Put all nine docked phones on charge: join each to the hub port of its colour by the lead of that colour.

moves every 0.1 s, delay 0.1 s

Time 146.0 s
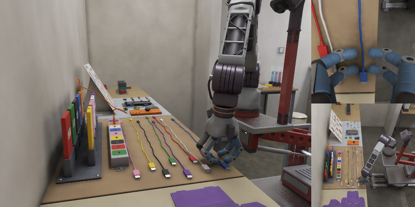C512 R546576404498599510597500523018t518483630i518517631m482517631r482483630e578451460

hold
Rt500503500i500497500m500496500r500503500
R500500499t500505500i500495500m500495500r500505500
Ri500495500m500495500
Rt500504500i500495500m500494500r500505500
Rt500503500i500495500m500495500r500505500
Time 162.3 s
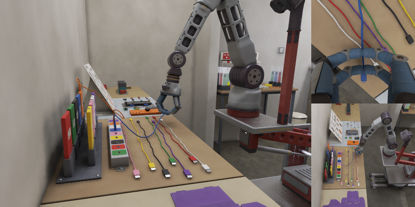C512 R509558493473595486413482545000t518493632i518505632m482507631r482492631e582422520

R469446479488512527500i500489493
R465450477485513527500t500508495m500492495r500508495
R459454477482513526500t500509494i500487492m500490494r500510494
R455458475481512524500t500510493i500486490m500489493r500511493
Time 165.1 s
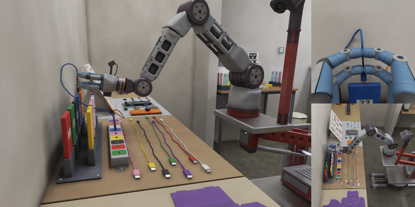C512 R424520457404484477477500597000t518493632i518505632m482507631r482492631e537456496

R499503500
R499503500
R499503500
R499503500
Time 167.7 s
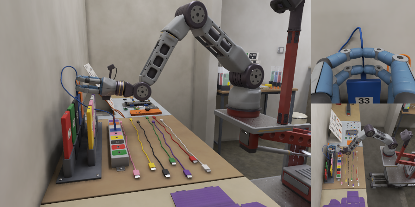C512 R423523457404483478477500597000t518493632i518505632m482507631r482493631e535459495

hold
R500500500
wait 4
Rt500510492i500485489m500487491r500513491
R501501500500500499500t500502495i500496494m500496495r500504495
R501502500t500493498i500508498m500506499r500494499
Rt500490499i500512499m500510500r500491500
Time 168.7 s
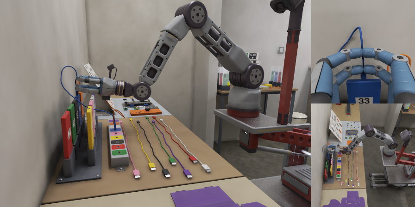C512 R423523457404483478477501597000t518492631i518505631m482508630r482492630e535459495

Rt500490501i500513501m500511501r500489501
Rt500495501i500508501
Ri500503500m500502500r500497500
hold
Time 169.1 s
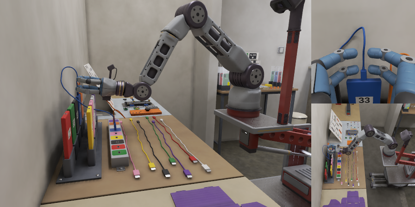C512 R423524457404484478477501597018t518483631i518517631m482518630r482482631e535459495

Rm500499500r500501500
hold
R506499501501499499500
R515497503501499498500
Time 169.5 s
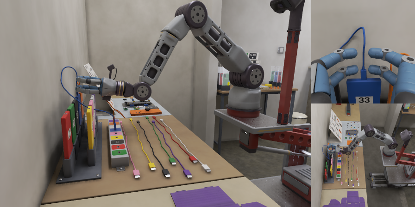C512 R424524457404484477477500597018t518483631i518517630m482517630r482483630e536458495

R531495504505499495500
R549494503511497492500
R560494499522495491500
R560497493535492491500
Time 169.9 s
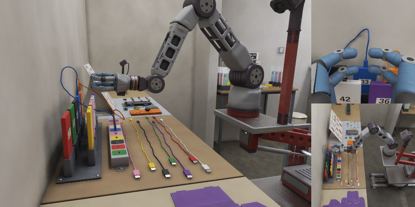C512 R443522458404498471472486595018t518483631i518517630m482517630r482483630e549444499

R554500485543488493500
R547502481546484496500
R540505478546481498500
R536505477545478500500
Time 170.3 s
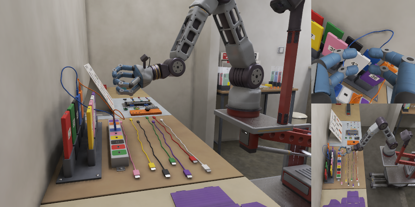C512 R464523450412527460453435559018t518483631i518517630m482517630r482483630e567431504

R532506475544476501500
R528507475543474503500
R525508474541471504500
R523508474539469505500
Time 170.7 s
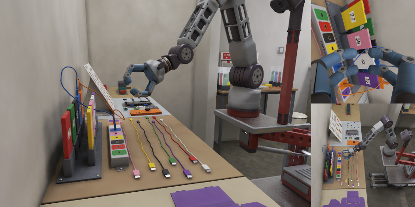C512 R476527440425548455447415498018t518483631i518517630m482517630r482483630e575427505

R521509475536469505500
R518509476533470504500
R515509478530470504500
R514509478527470504500
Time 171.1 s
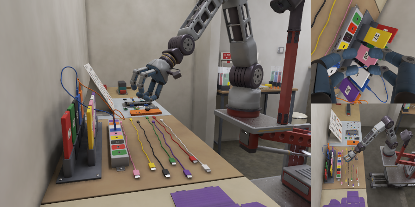C512 R486531429443569455473433431018t518483631i518517630m482517630r482483630e577427502

R513509478525471504500
R514510475525468504500
R515512473527463503500
R514514472528460503500
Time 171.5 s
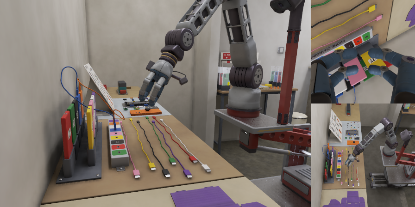C512 R492536420457581460510460409018t518483631i518517630m482517630r482483630e576429498

R513515473527458502500
R512517473526457501500
R512518473524456501500
R511521474523456499500
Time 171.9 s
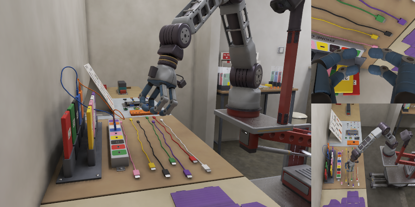C512 R499544407477594476572500431018t518483631i518517630m482517630r482483630e569438483

R510523475522456498500
R509526476521455496500
R507529477520455494500
R506534481518461493500
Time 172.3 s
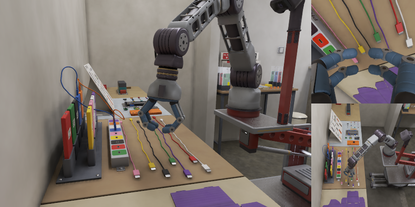C512 R503555398491600497599508492018t518483631i518517630m482517630r482483630e562454467

R504536486514470493500
R502531492509481494500
R501524497504492497500
R501513499501498499500
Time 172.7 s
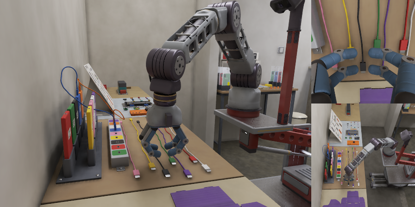C512 R505568394498599510597499524018t518483631i518517630m482517630r482483630e557468457

hold
R500501500
hold
hold
R500501500t500503499i500497500m500497500r500503500
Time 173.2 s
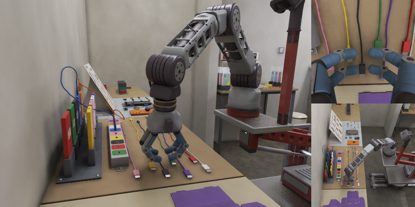C512 R505569394499599510597499524018t518483631i518517630m482517630r482483630e557469457

R499503500500501501500i500497499m500497499r500503499
R499506500t500501500i500499500m500499500r500501500
R500509500t500500499i500498499m500498499r500502499
R500511501t500504498i500493497m500493497r500507497
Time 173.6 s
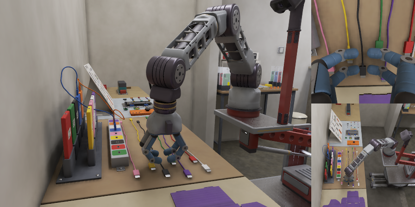C512 R505571394498599510597500523014t518485630i518515630m482515630r482485630e557470457

R500512501t500499500i500499500m500499500r500501500
R500510500t500503499i500495498m500495498r500505498
R500508500t500499501i500503502m500503502r500497502
Rt500500501
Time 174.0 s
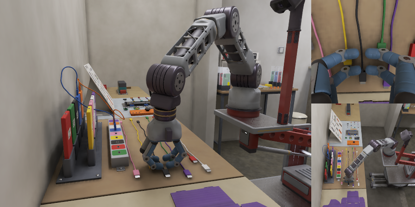C512 R505576394498599510597500523008t518487629i518511629m482511629r482489629e556472456

R500501500
Rr500497502
Rr500497502
hold
Rt500502500i500499500m500499500r500500501
Rt500505500i500495500m500495500r500504501
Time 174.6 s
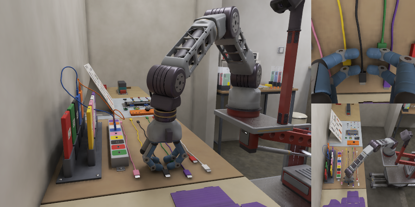C512 R505576394498599510597500523012t518486630i518514630m482514630r482487630e556472456

R500501499
Rt500504500i500495500m500495500r500504500
Rt500503500i500495500m500495500r500505500
Rt500503500i500495500m500495500r500505500
